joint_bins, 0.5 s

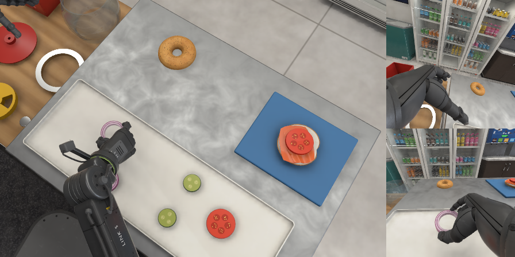R joints -1 42 -29 134 4 -64 97, 438 -141 941, 32 56 -76, 87 -50 -1, 34, tips 13 8 104, 13 73 105, 6 37 55, -8 34 49, -18 34 44. L joints 55 49 -51 117 52 -57 95, 553 92 1118, 13 -77 -63, -96 -24 10, 81, tips 13 10 103, 18 -89 104, 3 -89 105, -11 -90 102, -24 -88 86. Torso joints 786. Base. Camera 254 -452 1765, 31 16 -94, 42 -91 -1

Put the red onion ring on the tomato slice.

128 129 129 127 129 130 128 62 128 128 128 128 128 128 128 128 128 128 128 128 128 128 128 128 128 128 128 128 128 128 255 128 128 128 128 128 128 128 128 128 128 128 128 128 128 128 128 128 128 128
